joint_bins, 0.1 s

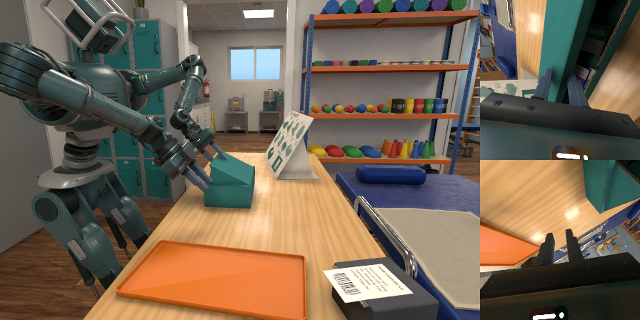R joints 109 60 -133 127 -147 48 112, 482 -235 125, 66 11 -74, 19 93 31, 22. L joints 111 7 -129 113 49 -65 34, 482 21 127, 69 0 -72, -72 1 -69, 29. Torso joints 398. Base. Camera 656 -975 386, -10 96 -25, 100 10 -1

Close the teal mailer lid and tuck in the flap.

114 144 144 113 147 110 112 62 128 132 131 126 140 137 118 89 129 128 128 128
